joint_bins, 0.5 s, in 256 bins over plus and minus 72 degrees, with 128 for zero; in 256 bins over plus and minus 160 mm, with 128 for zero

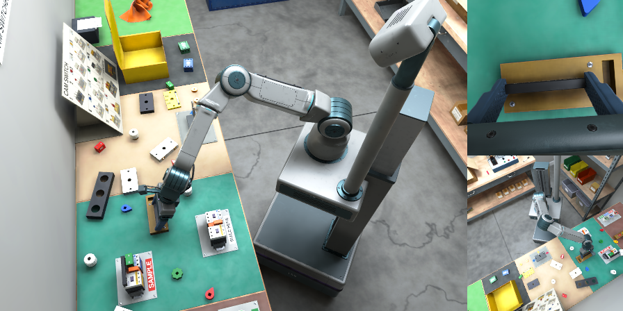R joints -17 65 59 88 95 -49 65, 495 512 36, 33 27 -91, 63 -78 0, 89. Torso joints 535. Base. Camera -8 943 1263, 25 -52 -82, -90 -44 0

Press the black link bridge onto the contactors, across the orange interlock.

129 126 130 128 131 126 126 184 128 128 128 128
